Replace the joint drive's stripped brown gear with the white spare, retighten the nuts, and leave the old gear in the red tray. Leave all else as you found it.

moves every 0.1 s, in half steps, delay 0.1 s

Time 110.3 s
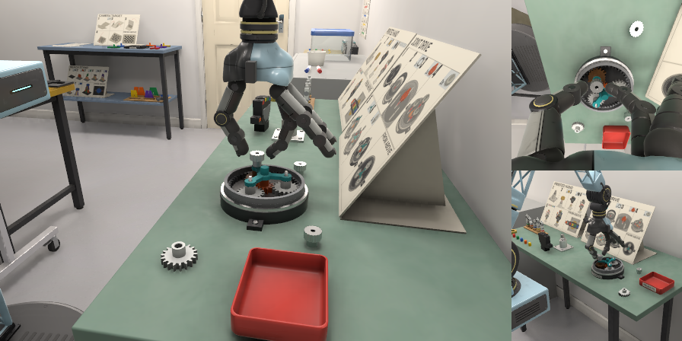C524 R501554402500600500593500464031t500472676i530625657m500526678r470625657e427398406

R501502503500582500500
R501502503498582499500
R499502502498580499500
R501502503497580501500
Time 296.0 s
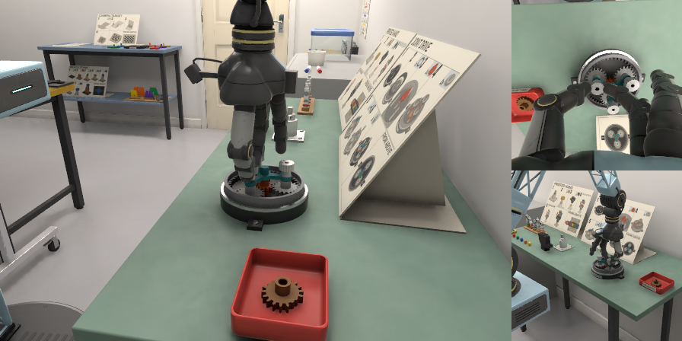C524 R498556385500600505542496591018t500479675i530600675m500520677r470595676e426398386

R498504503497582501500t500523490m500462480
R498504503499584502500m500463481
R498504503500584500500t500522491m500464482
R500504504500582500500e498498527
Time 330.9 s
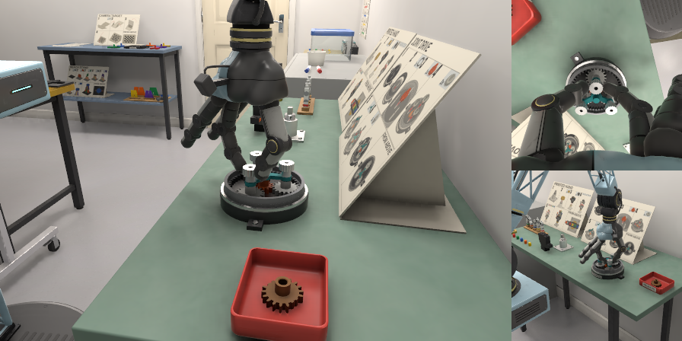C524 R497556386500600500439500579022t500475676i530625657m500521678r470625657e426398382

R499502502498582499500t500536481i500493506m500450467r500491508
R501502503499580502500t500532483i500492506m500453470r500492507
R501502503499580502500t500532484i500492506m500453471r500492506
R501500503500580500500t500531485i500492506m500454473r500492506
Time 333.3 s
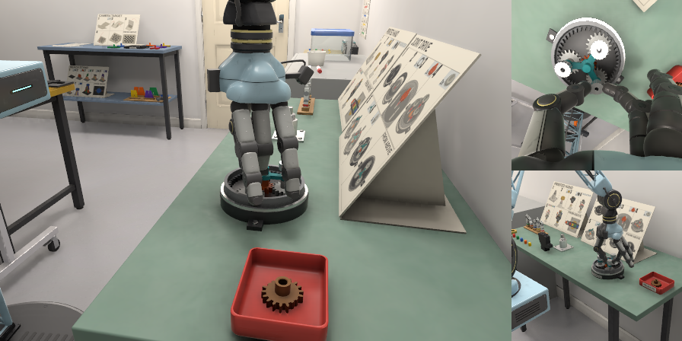C524 R498556386501600500526500403018t500478675i530595676m500520677r470606672e428404427

R498502503499580502500
R498502503500580500500
R498502503498580499500
R498502503497580501500
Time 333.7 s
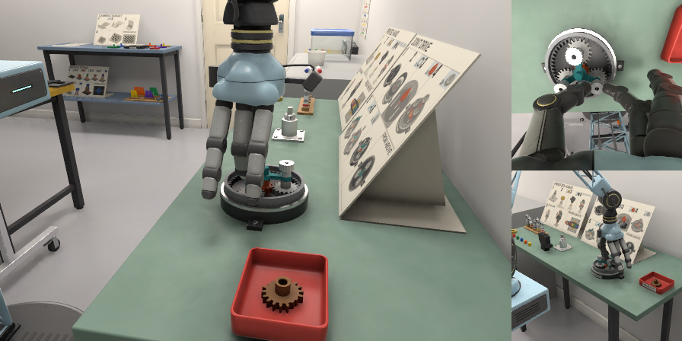C524 R498556386500600500460500408018t500478675i530595676m500520677r470606672e429408437

R498502503499580502500
R498502503500582500500e514524524
R498502503500576500500
R498502503500548500500
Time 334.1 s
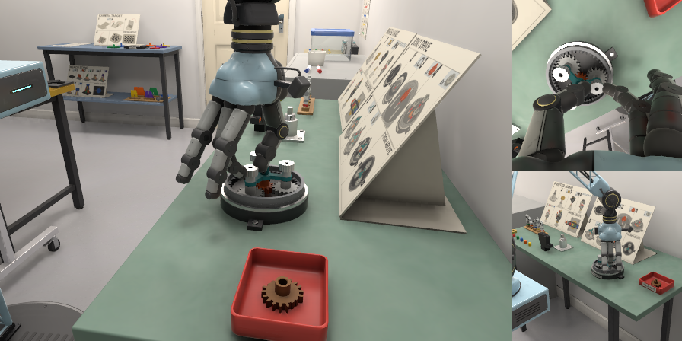C524 R498556386500600500419500441018t500478675i530595676m500520677r470606672e430413445

R498502503500518500500
hold
Rt500531484m500454472
hold
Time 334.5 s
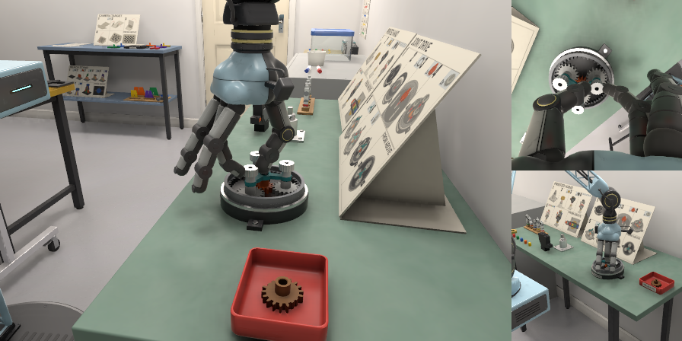C524 R498556386500600500409500459018t500478675i530595676m500520677r470606672e430415448

hold
R496502502500520500500
R496502502500538500500
R499502502500530500500
R499502497t500532484m500453472
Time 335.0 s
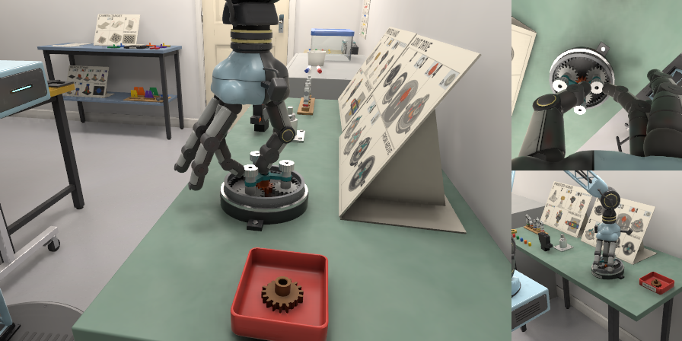C524 R498556387500600500403500474017t500478675i530595676m500519677r470606672e430416450

R499502497
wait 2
Rt500517494m500474489
Rt500501500m500499500
Rt500499500m500500501
R499502497m500501500
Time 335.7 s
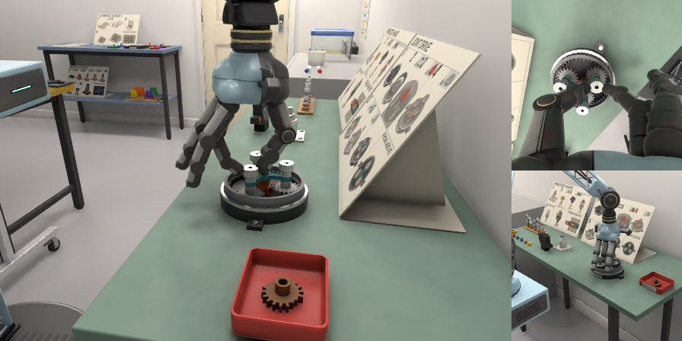C524 R498556386500600500403500476020t500477675i530595676m500520677r470606672e430416450

R498494499t500500499
R500484500t500500499m500500499
R496462502t500497499i500502499m500504499r500501499
R494446503t500491500i500515492m500510500r500510493
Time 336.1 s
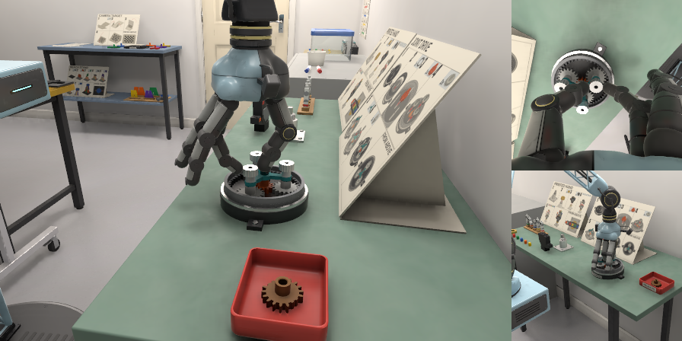C524 R498553386500600500403500476022t500475675i530595676m500521677r470606672e428414450

R480432507t500488501i500522487m500513501r500514489e459460487
R468428511i500522485m500511501r500515489e447456488
R462434513499500502500i500514489r500510492e445454484
R463446508t500497500i500510492r500507495
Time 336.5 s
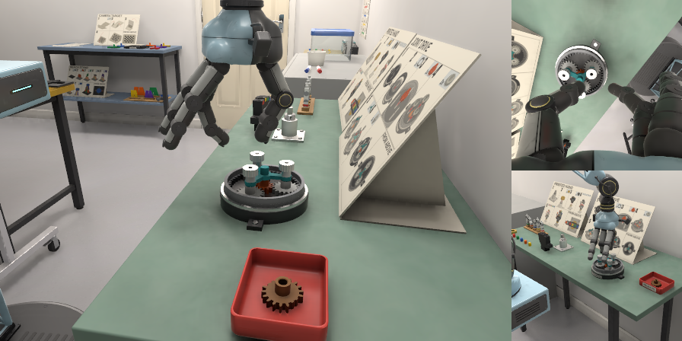C524 R494541387501600501403501476043t500466675i530614666m500532678r470617663e419408451

R470460508t500498500r500503497
R476468509i500504497
R484478507r500502498
R490488506r500504496
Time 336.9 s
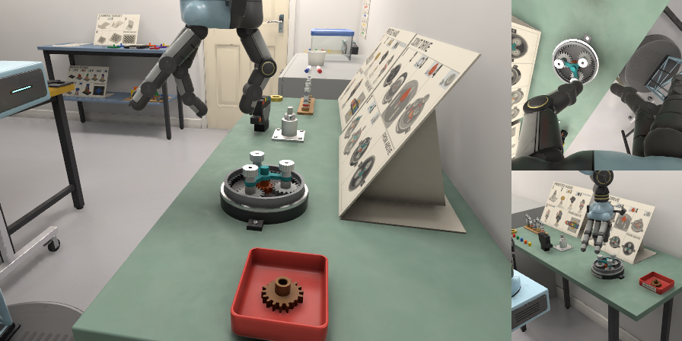C524 R486530388500600500403501476049t500463676i530624657m500535678r470621660e406400450

R496496502
hold
Rr500503497
hold
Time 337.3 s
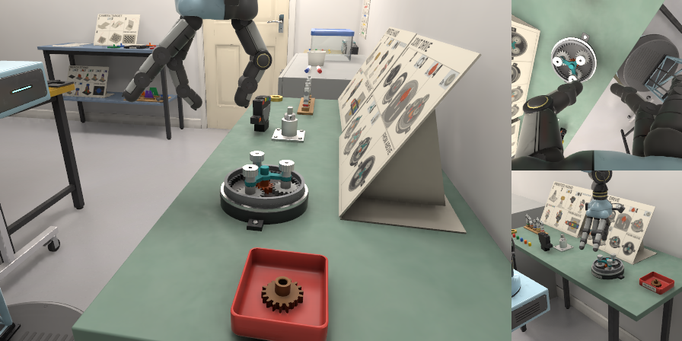C524 R485529388500600500403500476049t500463676i530624657m500535678r470622660e406400450

hold
Rr500503497
hold
hold
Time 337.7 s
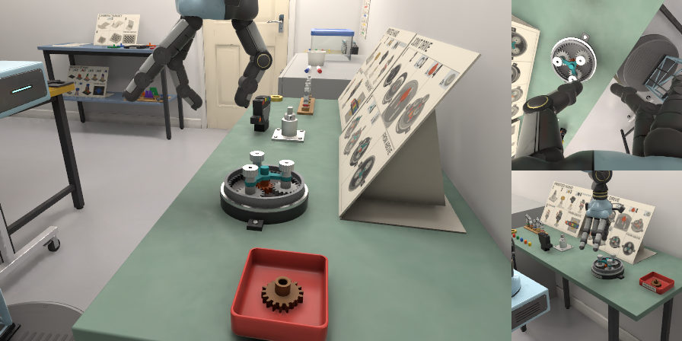C524 R485529388500600500403500476049t500463676i530624657m500535678r470621661e406400450

Rr500503497
hold
hold
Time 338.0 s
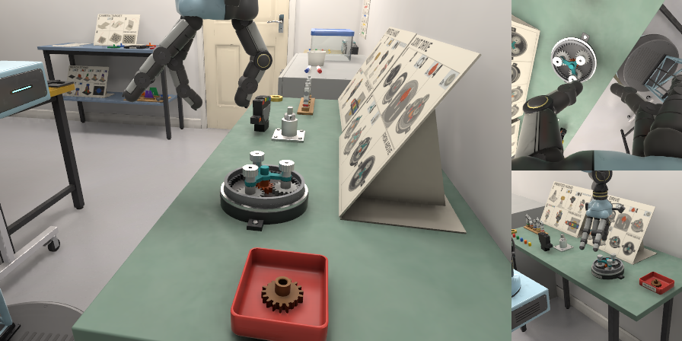C524 R485529388500600500403500476049t500463676i530624657m500535678r470620661e406400450

Rr500503497
hold
Rr500503497
Rr500503497
hold
hold
Rr500506495
Rr500506495
hold
Rr500505496
Rr500505496
Rr500505496
Rr500504496
Rr500503497
done
